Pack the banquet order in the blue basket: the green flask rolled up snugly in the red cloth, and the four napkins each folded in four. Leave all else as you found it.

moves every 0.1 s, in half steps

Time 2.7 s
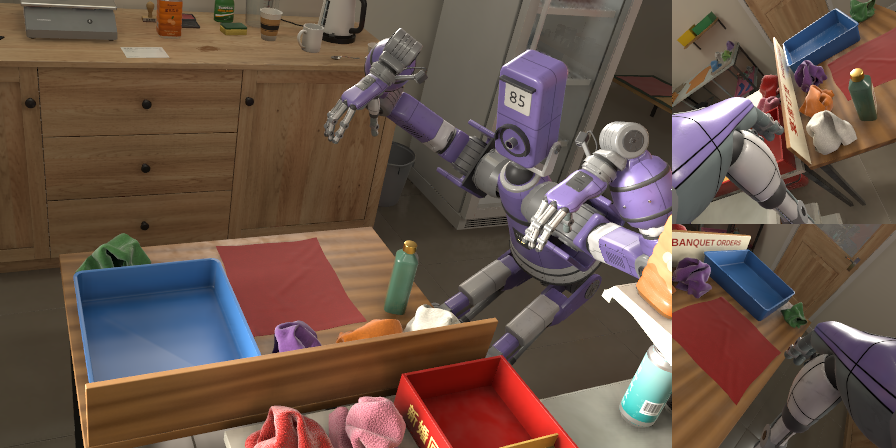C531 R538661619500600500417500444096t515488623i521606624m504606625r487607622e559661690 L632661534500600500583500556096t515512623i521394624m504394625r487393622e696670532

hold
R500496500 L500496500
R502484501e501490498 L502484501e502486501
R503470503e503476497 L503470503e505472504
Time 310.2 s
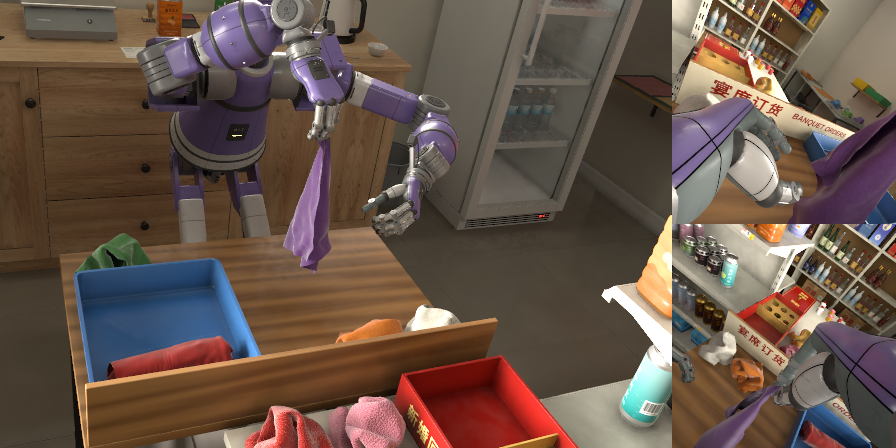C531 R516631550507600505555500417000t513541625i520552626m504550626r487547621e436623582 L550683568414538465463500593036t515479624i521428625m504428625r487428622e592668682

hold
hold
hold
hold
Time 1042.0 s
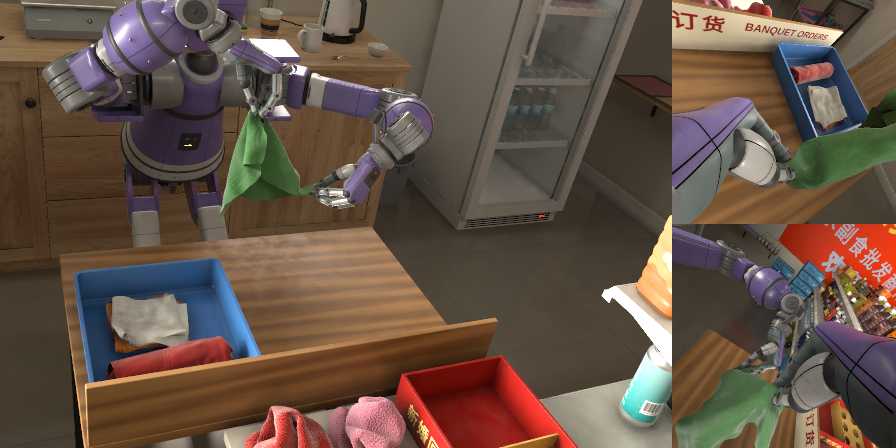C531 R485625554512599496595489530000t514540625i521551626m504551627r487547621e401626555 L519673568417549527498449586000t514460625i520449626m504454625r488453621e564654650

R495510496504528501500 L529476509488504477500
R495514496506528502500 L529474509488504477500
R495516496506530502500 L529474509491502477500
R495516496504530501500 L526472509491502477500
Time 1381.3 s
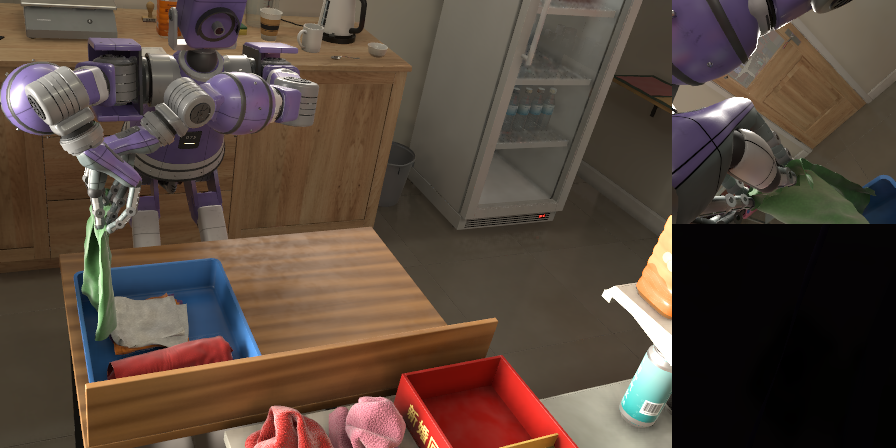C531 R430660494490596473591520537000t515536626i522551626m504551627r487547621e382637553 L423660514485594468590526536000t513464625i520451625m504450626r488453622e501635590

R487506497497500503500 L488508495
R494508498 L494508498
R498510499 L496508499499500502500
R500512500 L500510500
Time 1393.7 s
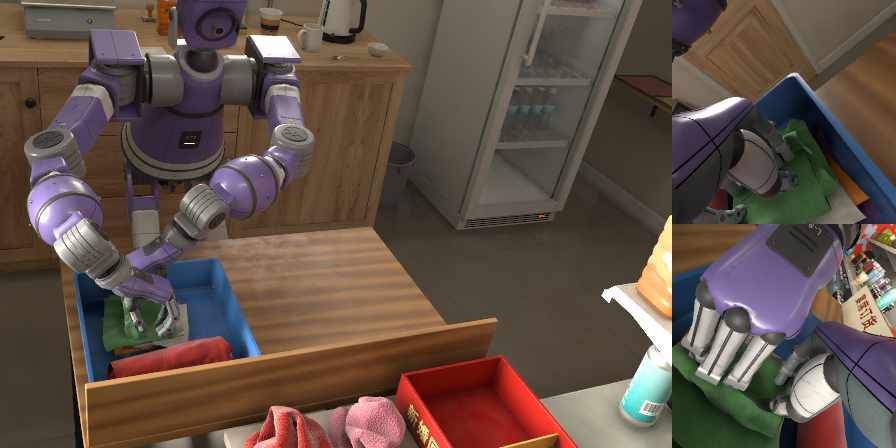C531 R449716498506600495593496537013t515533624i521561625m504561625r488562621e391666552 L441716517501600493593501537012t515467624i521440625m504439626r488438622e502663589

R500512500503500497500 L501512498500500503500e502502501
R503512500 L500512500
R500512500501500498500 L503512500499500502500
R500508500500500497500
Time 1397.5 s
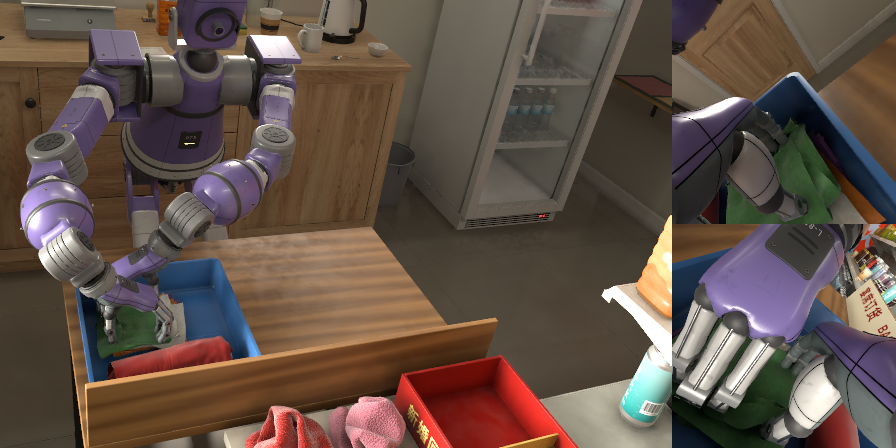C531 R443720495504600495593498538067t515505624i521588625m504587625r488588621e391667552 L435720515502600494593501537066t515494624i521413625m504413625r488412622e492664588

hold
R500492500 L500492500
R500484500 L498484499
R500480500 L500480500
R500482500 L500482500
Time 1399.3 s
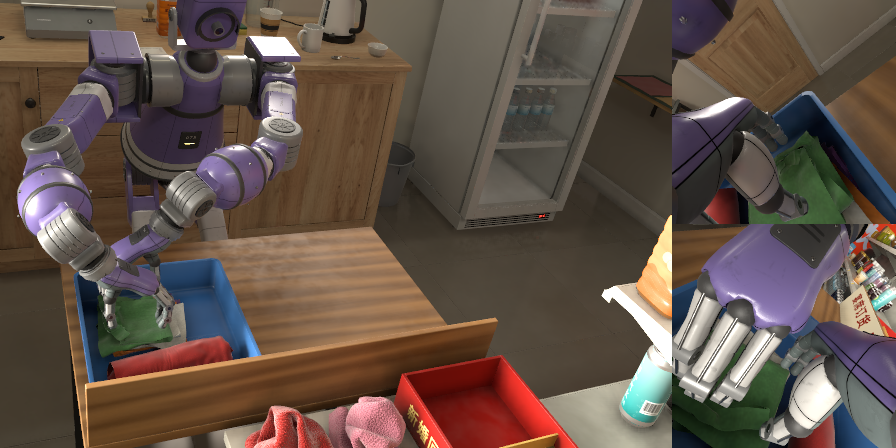C531 R443710495504600495593498538067t515505624i521588625m504587625r488588621e390663551 L436707515502600494592500539066t515494624i521413625m504413625r488412622e496658588

R499480502 L518452516502494501500e539464504
R497482500501500498500 L523456520502494501500
R499482502500502497500 L526456522502492501500
R500484503500502497500 L530458526500492500500
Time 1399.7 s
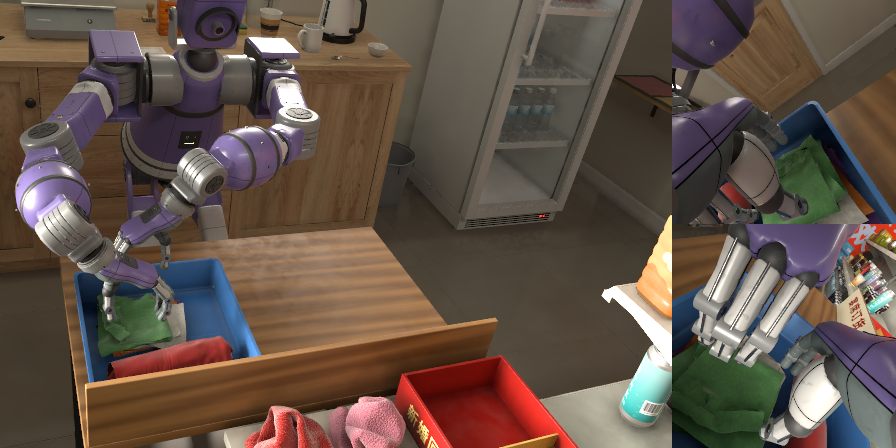C531 R443706495505600495593497537067t515505624i521588625m504587625r488588621e389661551 L440698519502600495590500543066t515494624i521413625m504413625r488412622e505651589

R500484503500502497500 L533462532500492500500
R499486502e492490501 L536466534500492500500
R497488503e489490501 L539470531503490500500
R497490503501502498500 L540474527506488502500
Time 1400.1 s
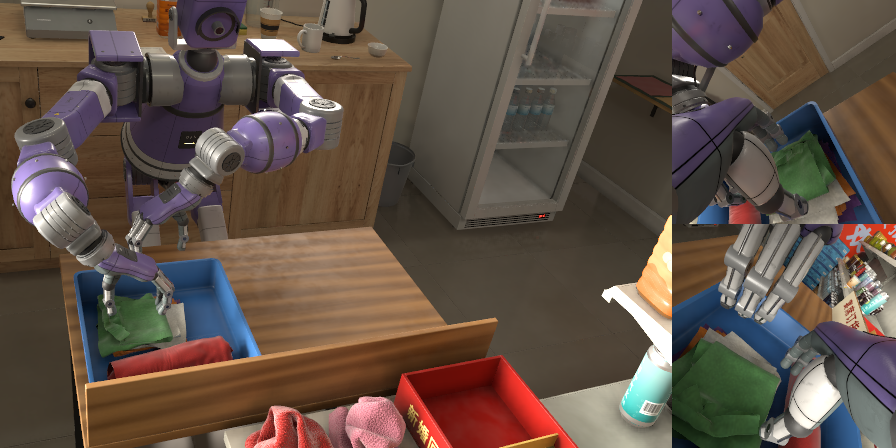C531 R442703496507600495593496536067t515505624i521588625m504587625r488588621e387660551 L448691526503600495587500549066t515494624i521413625m504413625r488412622e517646593

R499492504 L541478525506488505500
R498492506498502499500 L546480524508486509500e550484528
R496494507498502499500 L547482522511484509500e544490525
R495494506500502500500 L548482521512484510500e543496527
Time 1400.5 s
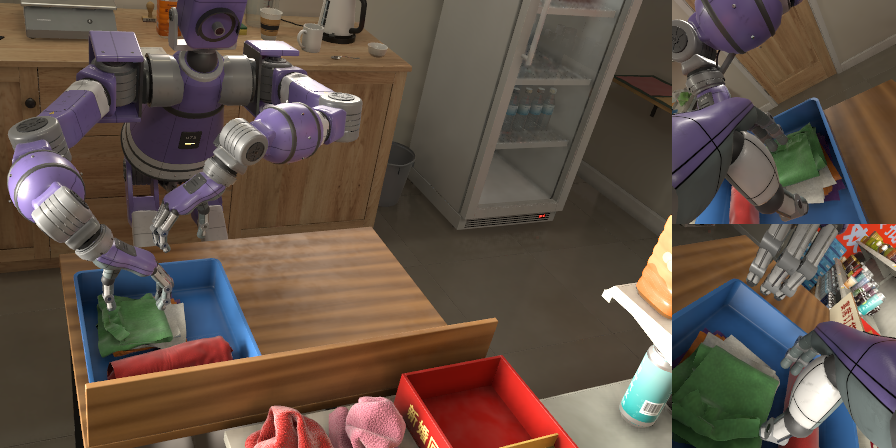C531 R442702497507600495594495535067t515505624i521588625m504587625r488588621e383660552 L456686531498600500582502557066t515494624i521413625m504413625r488412622e527643599

R496494507 L550484522512484510500e546496532
R495492509500502500500 L553482522511482512500e548494536
R495498512500504500500 L553488525512482510500
R494496510 L554488523511482509500
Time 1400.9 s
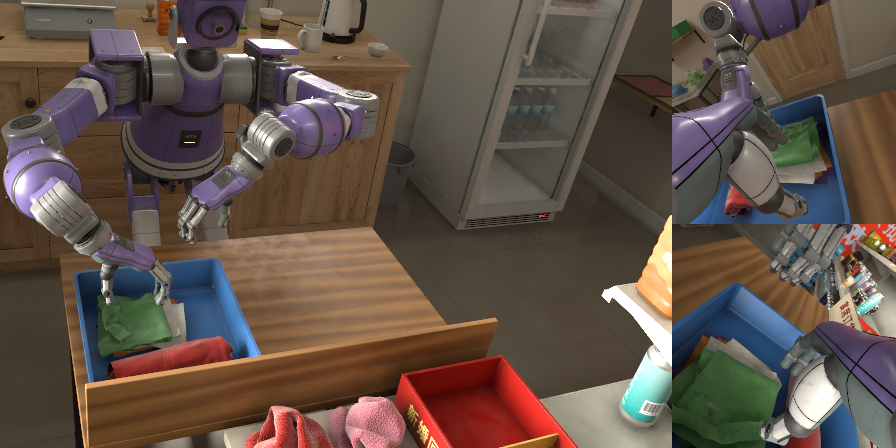C531 R441701499507600495594495534067t515505624i521588625m504587625r488588621e380660553 L465683535490599506575503566066t515494624i521413625m504413625r488412622e536642605

R494496510500502500500 L553490522511484509500
R492494512500502500500 L554488523511484509500
R492496512 L554490523512484510500
R492496512500502500500 L556490524511482512500
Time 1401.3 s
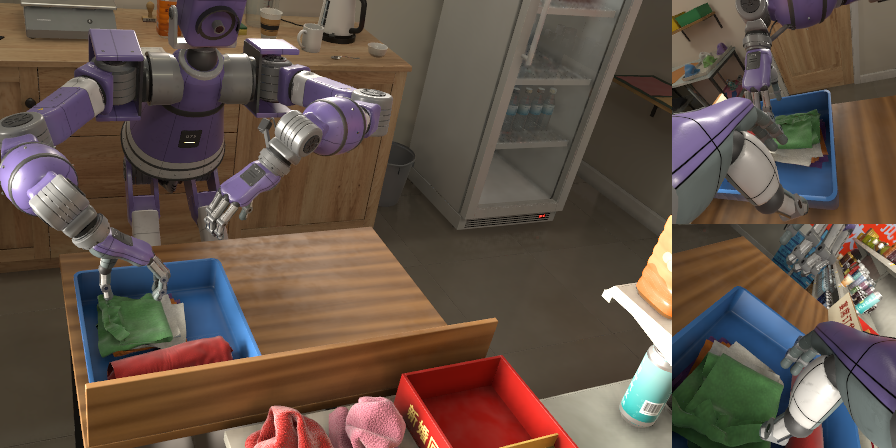C531 R439700501507600495595495532067t515505624i521588625m504587625r488588621e376660554 L477680541481597513565503576066t515494624i521413625m504413625r488412622e544644613

R492498512 L554494526511482512500
R492498512501502498500 L554494526511482509500e533498542
R491498513501504498500 L551496523511484509500e530500542
R491498513 L550496525511484509500e529500543
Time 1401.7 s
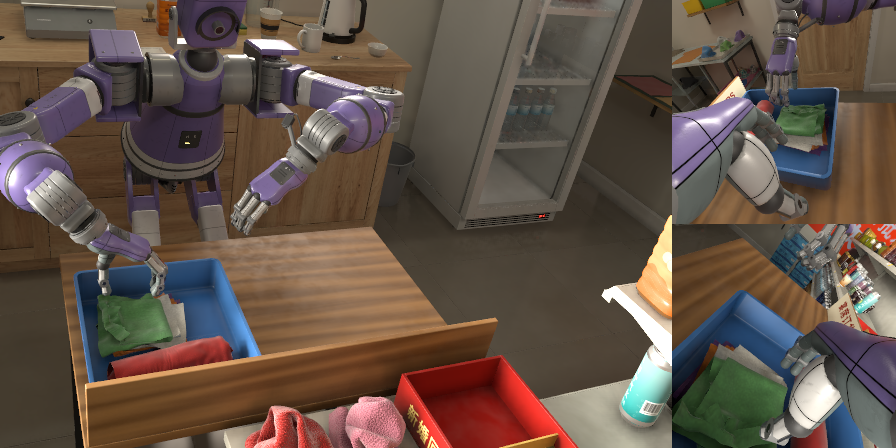C531 R438699504508600495595494530067t515505624i521588625m504587625r488588621e371661555 L488679546472595517555501584066t515494624i521413625m504413625r488412622e552644622

R492498512499502502500 L550500528509484508500
R492500512500502503500 L549500529505482504500
R491502513500504503500 L548502531502482501500
R490500515 L545498534500484500500
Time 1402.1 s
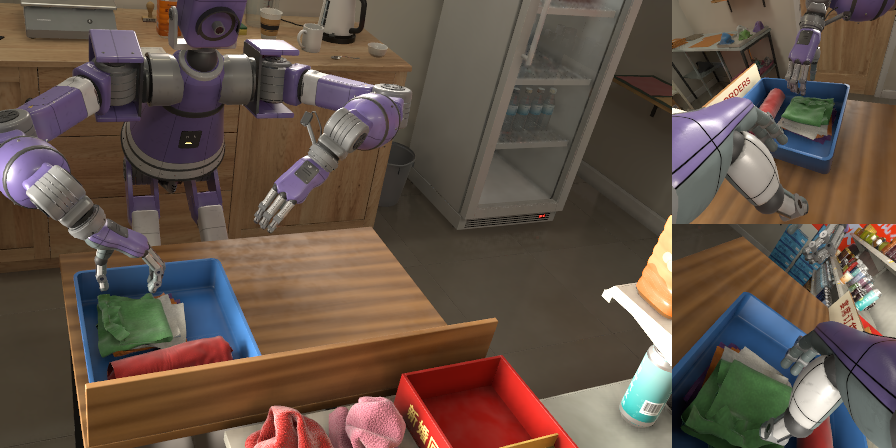C531 R436699506506600494596496528067t515505624i521588625m504587625r488588621e368661557 L498679552466593516544500590066t515494624i521413625m504413625r488412622e557645632

R490498515499504502500 L545498537500484500500
R490500515500504503500 L542500537500484500500
R488500516500504503500 L544500538500484500500
R487500515500504503500 L541500538500484500500
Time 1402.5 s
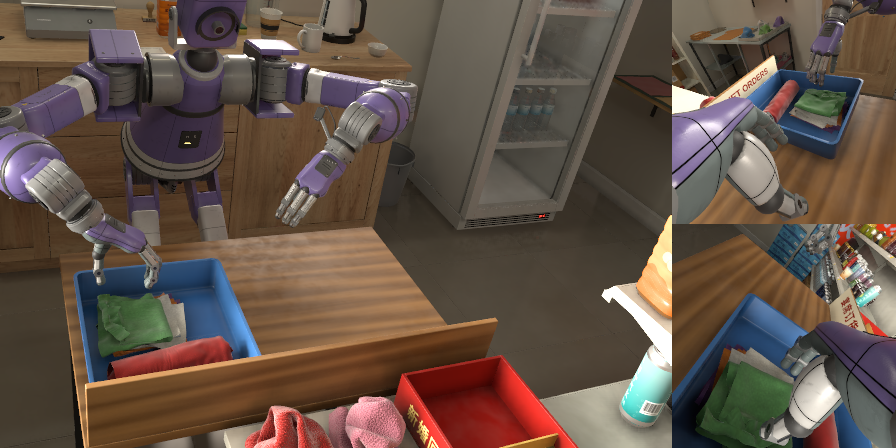C531 R434699510504600494597497525067t515505624i521588625m504587625r488588621e363661559 L507679559464593512533500594066t515494624i521413625m504413625r488412622e562646644

R486500517499504502500 L541500541501484498500e516498561
R486500517499504502500 L541500544501482498500e510498562
R486500517500504503500 L540500543500484500500e507502565
R486500517500504503500 L540502543500484500500e506506563
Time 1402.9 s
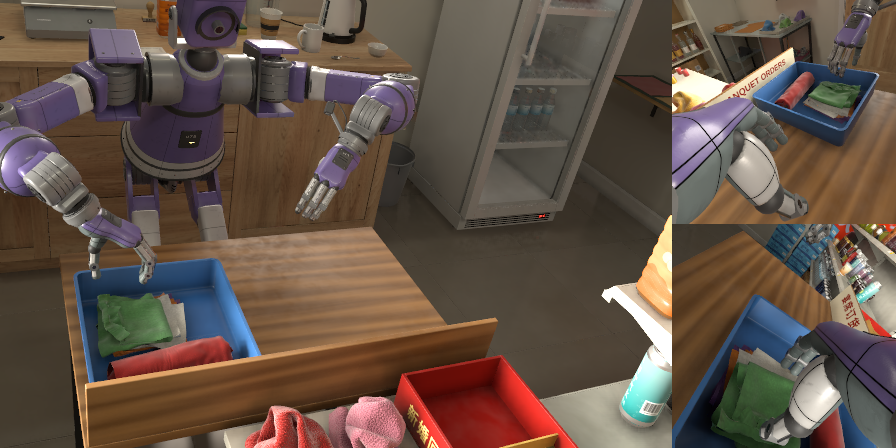C531 R431699513502600493597499522067t515505624i521588625m504587625r488588621e358660561 L515679568464593508521500598066t515494624i521413625m504413625r488412622e565646657

R487500518 L538500541502484501500e504506559
R491500511500502500500 L523500528e501504538
L508498509
hold
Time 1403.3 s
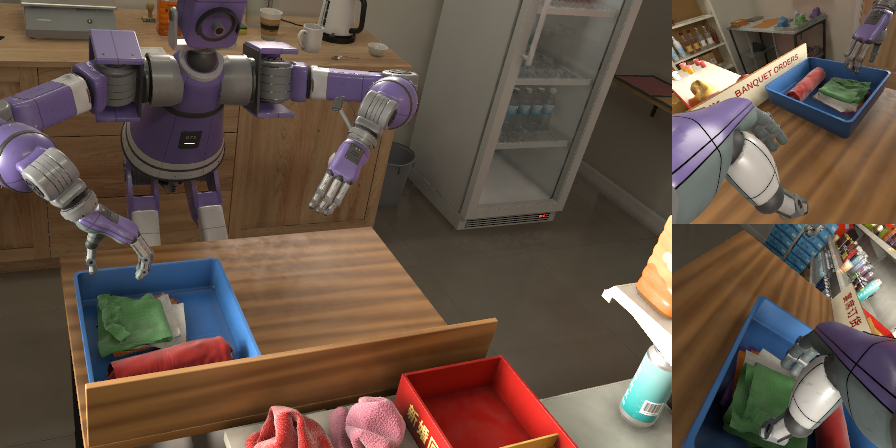C531 R429699515502600493598500521067t515505624i521588625m504587625r488588621e356660563 L521679574463593505514500599066t515494624i521413625m504413625r488412622e565647665

hold
R509500489500498500500t500502500i500496500m500497500r500497500e512492492 L471500469500510500500t500497500i500503500m500503500r500503500
R518500476500494500500t500508500i500491500m500492500r500491500 L443500440498522499500t500491500i500509500m500508500r500508500
R523504467501494498500t500512500i500487500m500488500r500488500 L427502423500528500500t500488500i500512500m500512500r500512500
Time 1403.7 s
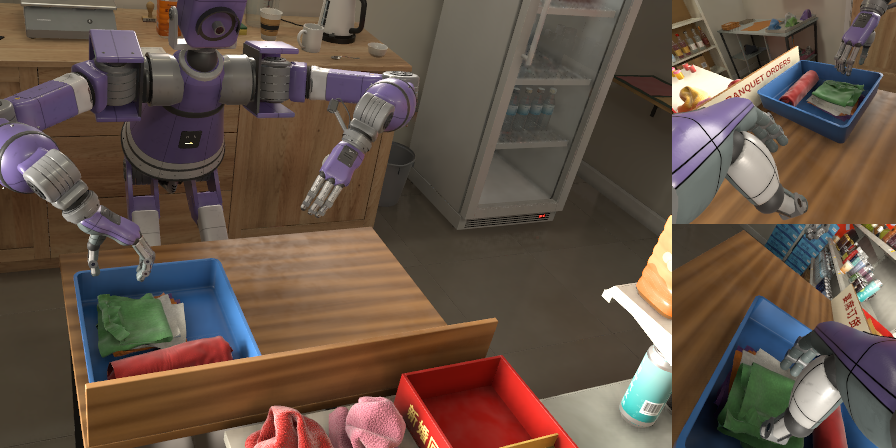C531 R431699513502600493597500523060t515508625i521584625m504584625r488584621e358659561 L515679568463593508522500598060t515491624i521416625m504416626r488416622e565646656

R522506469501494498500t500511500i500488500m500488500r500488500 L430502426500528500500t500488500i500512500m500512500r500512500
R521504473500494500500t500510500i500488500m500488500r500488500 L427500434500528500500t500490500i500512500m500512500r500512500
R521502476498494499500t500510500i500496500m500495500r500495500 L428500437498528499500t500491500i500505500m500506500r500505500e463494399
R520504477498494499500t500503500i500496500m500495500r500496500 L427500444498528499500t500498500i500504500m500505500r500505500e460492409
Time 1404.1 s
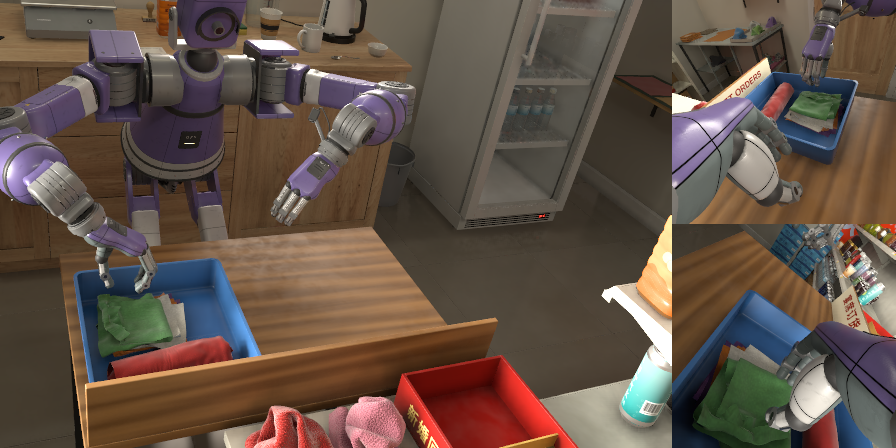C531 R435700507503600494596499527033t515522625i521569625m504570625r488570621e366660557 L500679554466593516541500591032t515477624i521431625m504430626r488430622e559645635

R518504479500494500500t500504500 L425500449495528496500t500497500i500502500e456492417
R517506483500494500500t500502499m500499500 L426502457491526492500i500503499m500502499
R520504486500494500500t501508498i500496499m500498499 L422504459487526491500t500492498i500505499m500503499
R520510486499496502500t500502500i500499500m500499500 L419512462485526490500t500499500i500501500m500501500
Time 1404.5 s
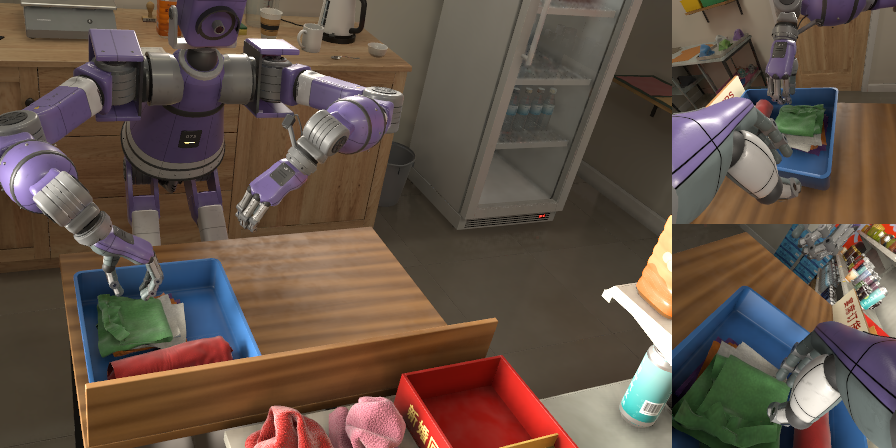C531 R439701504504600494595498531027t515525624i521568625m504568625r488568621e374660554 L487679545473595518556501583026t515475624i521433625m504433625r488432622e549644618

R522508484500496503500t501505499i500498499m500498499 L419514462485528487500i500499500m500499500
R520510486500496503500t501509498i500495499m500497499 L421516463485528487500i500498501e442498439
R519510487499496502500t500498501i500501501m500501501 L424518466485526487500m500499500e442492447
R518510489499496502500i500503501m500502501 L425522467485526487500
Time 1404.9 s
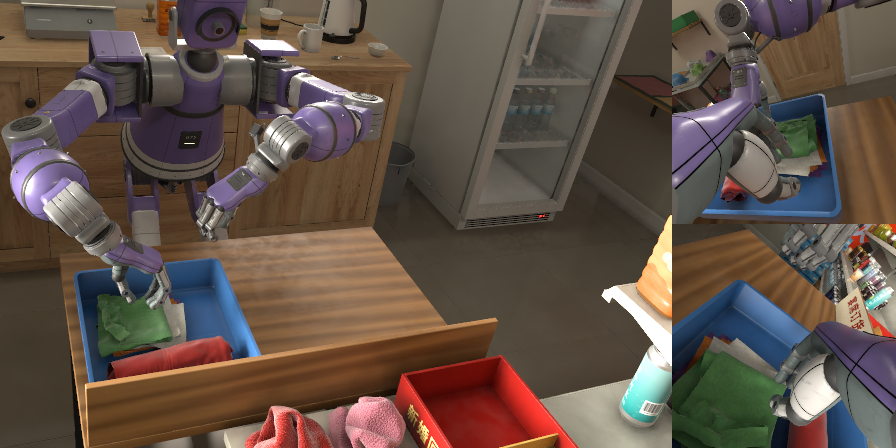C531 R443703500502600494594500534016t516533623i521564624m504565624r488568621e381661552 L469683536486598511573503568026t515474624i521433626m504433625r488432622e537644606

R516508490499496502500 L431522469484526488500
R515514495500496503500 L434528472484526488500
R512514495500496503500t500499500 L441528473486526488500
R508514497 L447528475489524491500
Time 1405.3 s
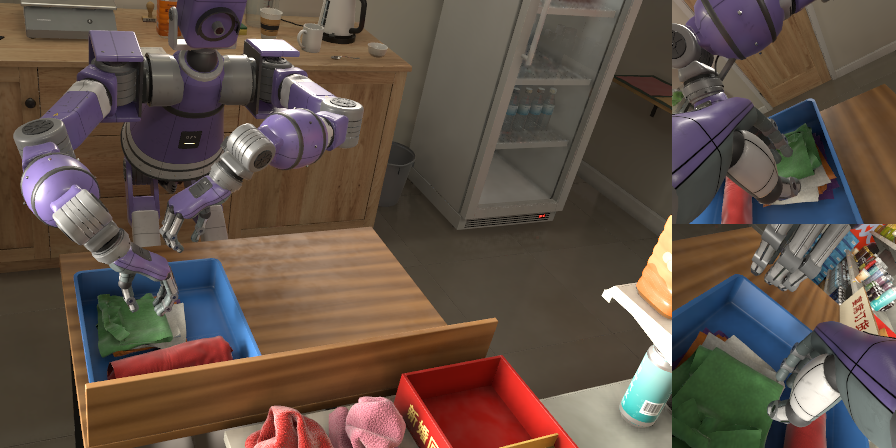C531 R446705499501600494593501536025t515527625i521567625m504567625r488568621e387661551 L457688531494600503584503555026t515474624i521433626m504433625r488432622e525646597

R506512500 L454532476491520495500
R503514500 L460540476494516498500
R502514501 L464544477499512502500e452524476
R502516501 L469550478502512501500
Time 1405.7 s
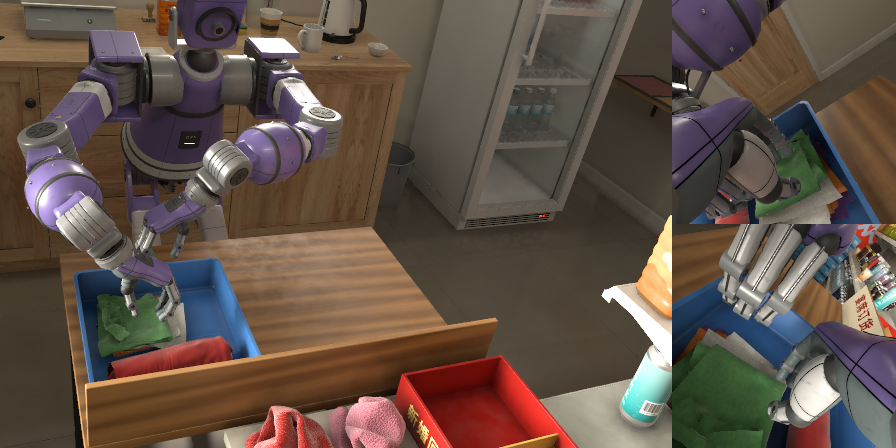C531 R447708499501600494593501537025t515527625i521567625m504567625r488568621e388662551 L447696525498600500591502542026t515474624i521433626m504433625r488432622e515651592

R502518501 L472552481502512501500
R503516500 L475552483499512502500
R503516500500498500500 L482546487499510502500
R502514501 L488538492499506502500
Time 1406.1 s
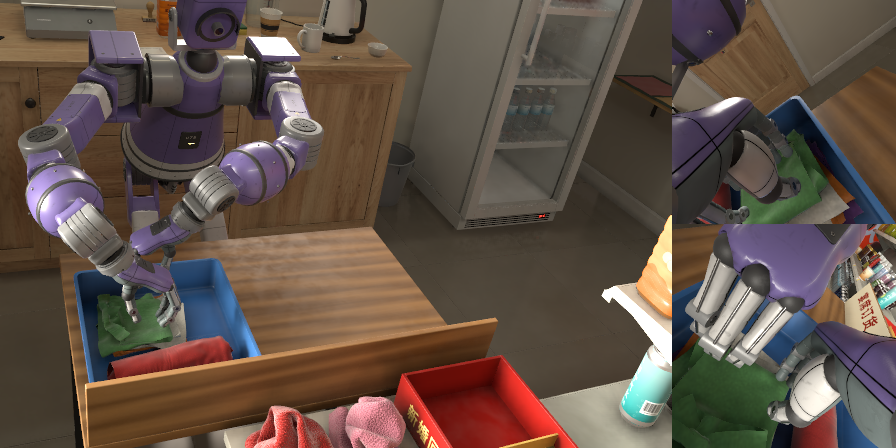C531 R448711499501600494593501537025t515527625i521567625m504567625r488568621e388664551 L442706522497600500594503534026t515474624i521433626m504433625r488432622e506658589

R502516501 L491534495
R502514501 L494532498
R504514501 L494530498500500500500
R502512501 L496528499
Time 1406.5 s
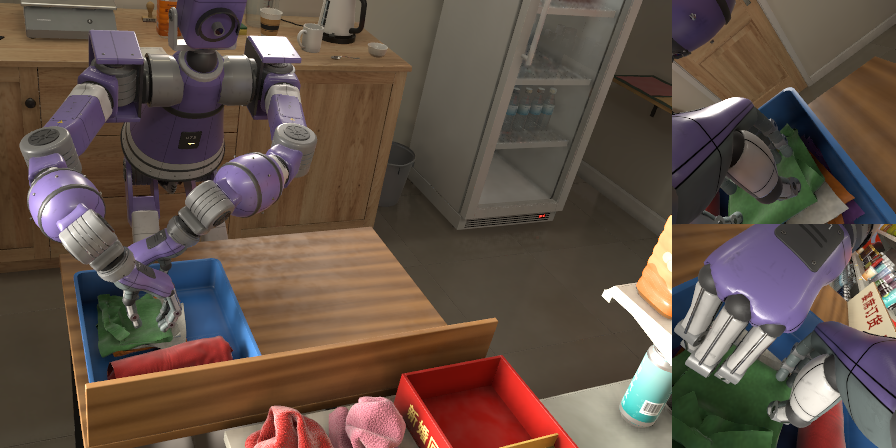C531 R448714499501600494593502538025t515527625i521567625m504567625r488568621e389665552 L440713521496600500594504533026t515474624i521433626m504433625r488432622e503663589

R502512501 L498522499
L500514500
L500506500
R500500500
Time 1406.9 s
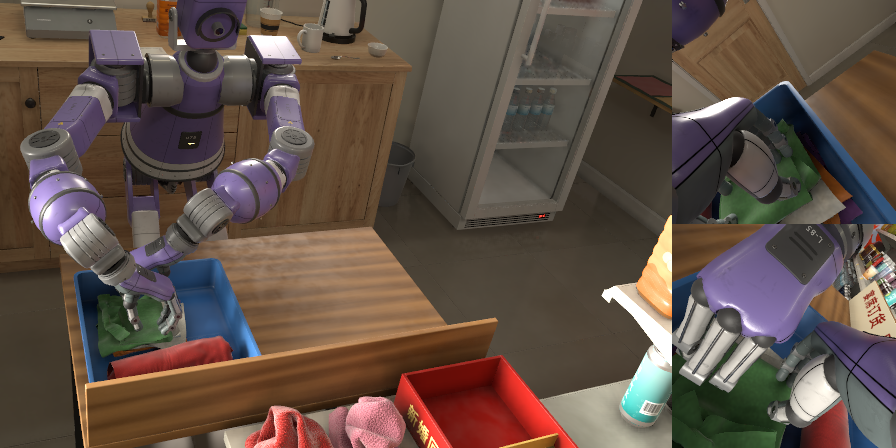C531 R448716499501600494593502538025t515527625i521567625m504567625r488568621e389666552 L440716521496600500594504533026t515474624i521433626m504433625r488432622e502665589

hold
hold
R500504500 L500504500
R500508500 L500508500
R500510500 L500510500501500498500
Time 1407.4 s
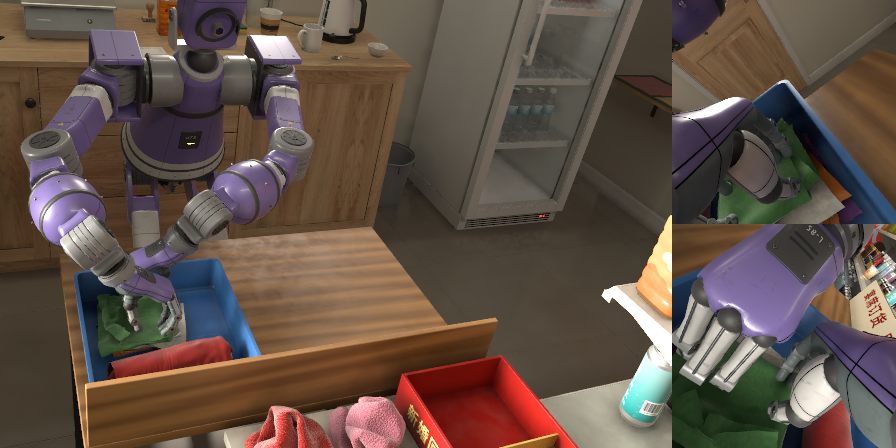C531 R448717499501600494593502538025t515527625i521567625m504567625r488568621e389666552 L440717521496600500594504533026t515474624i521433626m504433625r488432622e502665589

R500510500 L500510500
R500510500 L500510500
R500510500 L500510500
hold
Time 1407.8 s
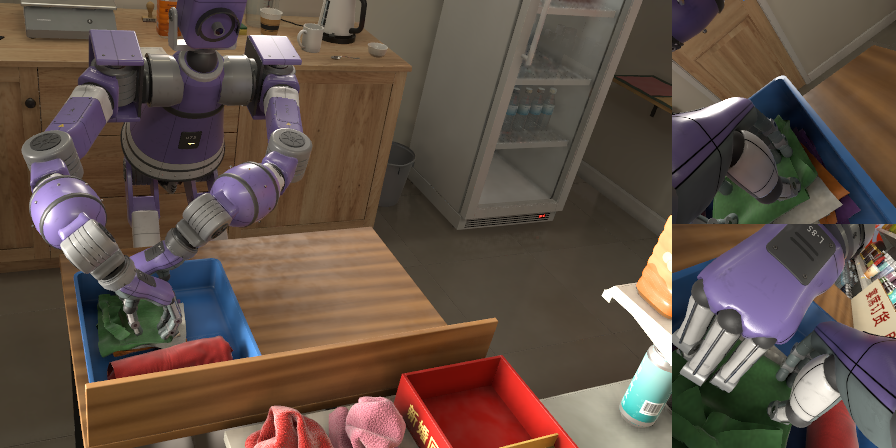C531 R448719499501600494593501538025t515527625i521567625m504567625r488568621e389667552 L440719521497600501594503533026t515474624i521433626m504433625r488432622e501666589

R500502500500500497500
hold
hold
hold
R498500499t500497500i500503500m500503500r500502500 L498500499t500502500i500497500m500498500r500497500
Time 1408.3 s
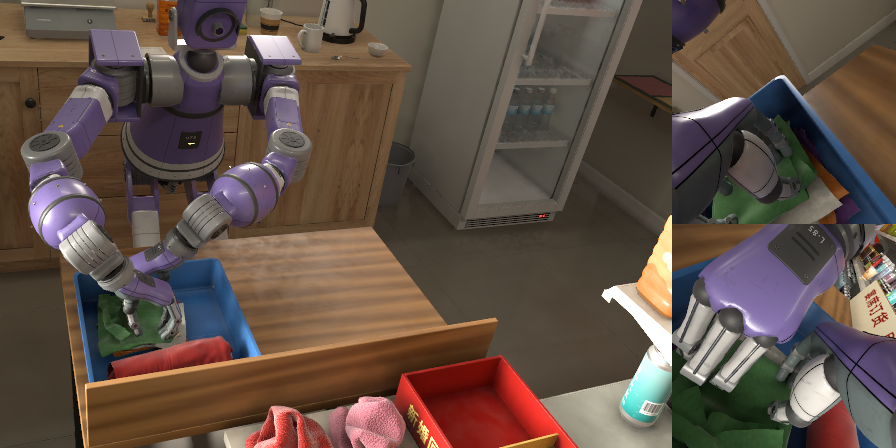C531 R448719499502600494593500538026t515526625i521567625m504567625r488568621e389668552 L440719521497600501594503533026t515474624i521433626m504433625r488432622e501666589

R494500498t500492500i500508500m500508500r500508500 L494500498t500508500i500492500m500492500r500492500
R493500496t500487500i500513500m500513500r500513500 L491500498t500513500i500487500m500487500r500488500
R494500498t500484500i500516500m500516500r500515500 L494500498500500497500t500517500i500484500m500484500r500484500
R496500499t500483500i500516500m500516500r500516500 L496500499t500517500i500484500m500484500r500484500
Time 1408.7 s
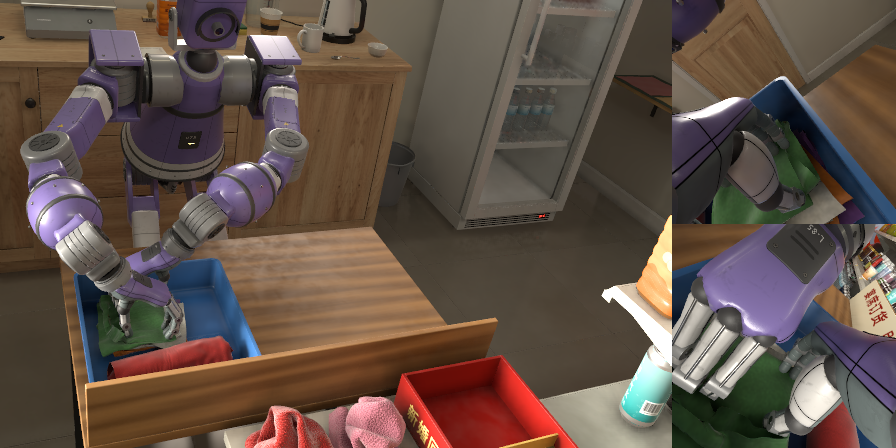C531 R447719499502600494593500538051t515514625i521580625m504581625r488581622e389668552 L439719520497600501594502533052t515486625i521420626m504420625r488420622e499666589

R494500498501500498500 L494500498
R493500496 L494500498
R494500498 L493500496r500498500
R494500498 L494500498
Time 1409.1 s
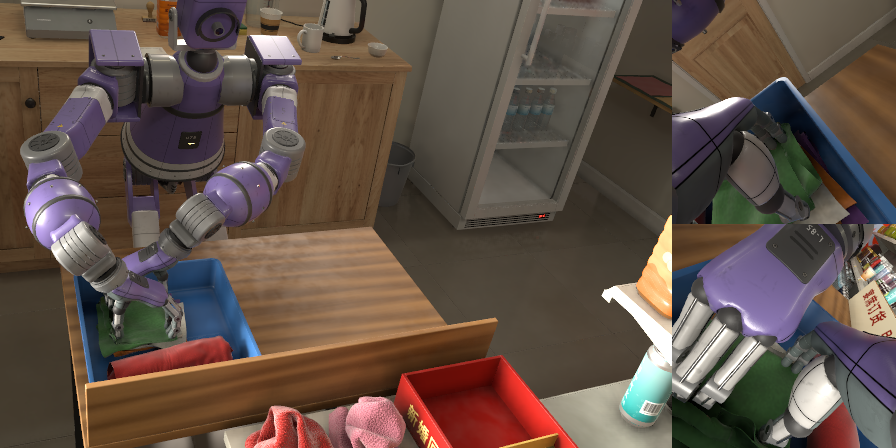C531 R446719498503600494593499538073t515502625i521591625m504591625r488592621e389668552 L437719520498600501594502533073t515498624i521409626m504409625r488409622e497666589

R494502498 L493500499
R494502498 L494500498
R494500498 L494500498501500498500
R493500496501500498500 L494500498
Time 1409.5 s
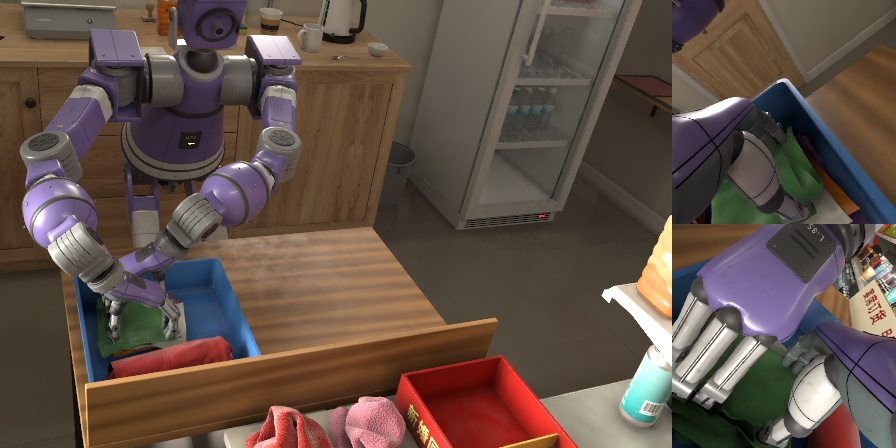C531 R444719498503600494593499538074t515502625i521591625m504591625r488592621e388668552 L436719519498600501594501533074t515498624i521409626m504409625r488408622e495665588

R493500496 L493500499
R494502498 L494500498
R494500498 L494500498
R494500498e496490502 L494500498
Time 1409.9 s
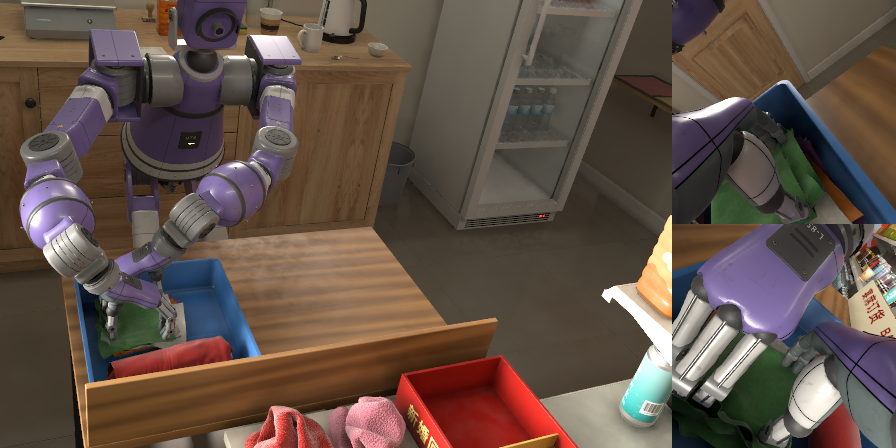C531 R443719497504600495593499538074t515502625i521591625m504591625r488592621e389668552 L435719519499600501594501533074t515498624i521409626m504409625r488408622e493665588

R494500498e496490502 L493500499
Re499498502 L496500499
L498502499
R500500500
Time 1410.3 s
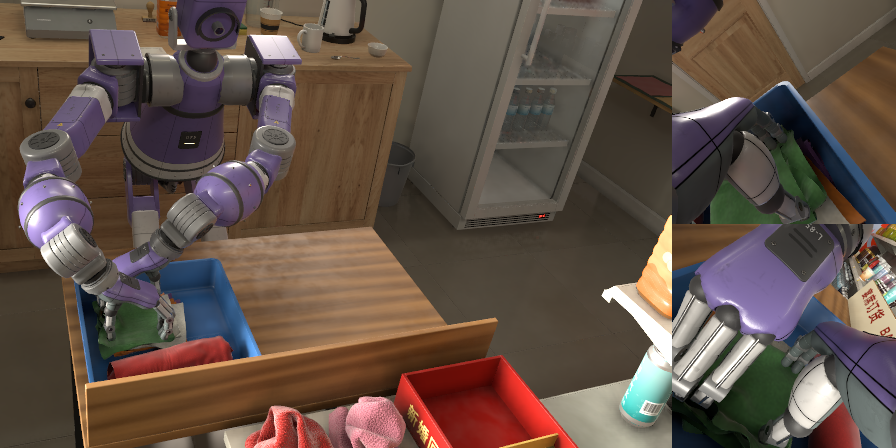C531 R443719497504600495593499538074t515502625i521591625m504591625r488592621e388667552 L434719519499600501594501533074t515498624i521409626m504409625r488408622e492665588

hold
Rt500497500i500504500m500503500r500503500 Lt500503500i500496499m500496500r500496500
R497500500501500498500t500491500i500509500m500509500r500509500 L498500499500500497500t500509500i500491499m500491500r500491500
R494502498t500490500i500510500m500511500r500510500 L496500499t500510500i500489500m500489500r500490500
R493502496500500497500r500507500 L491502498501500496500
